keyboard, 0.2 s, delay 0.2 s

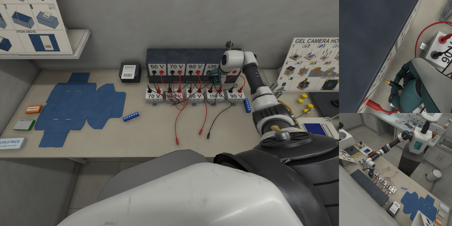R 226 620 587, -64 71 31, 76 64 10, 0, tips 18 36 106, 18 55 109, 7 46 62, -10 44 56, -22 42 50. Base. Head -20 60. Camera 713, 0 87 49, 100 0 0

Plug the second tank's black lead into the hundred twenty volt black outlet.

> d1 f1 w2 k1 e3
